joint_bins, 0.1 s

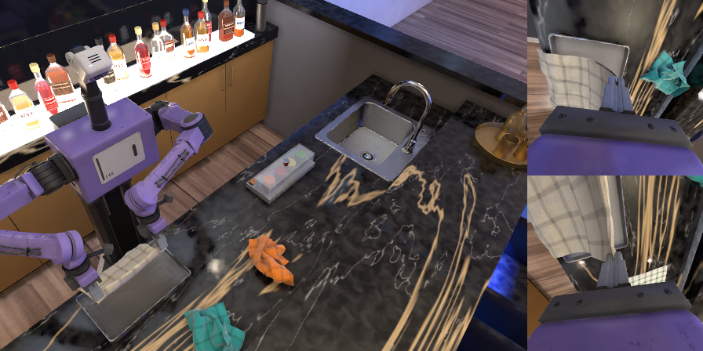R joints 135 75 57 113 64 100 -86, 496 -352 178, 27 0 -96, 96 0 27, 3. L joints 115 -3 80 77 71 98 137, 497 -114 179, 27 0 -96, 96 -1 27, 3. Torso joints 802. Base. Camera 1121 -455 1261, -40 55 -73, 75 65 8

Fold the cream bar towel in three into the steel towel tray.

124 125 128 124 130 120 131 0 125 128 127 125 126 124 127 14 128 128 128 128
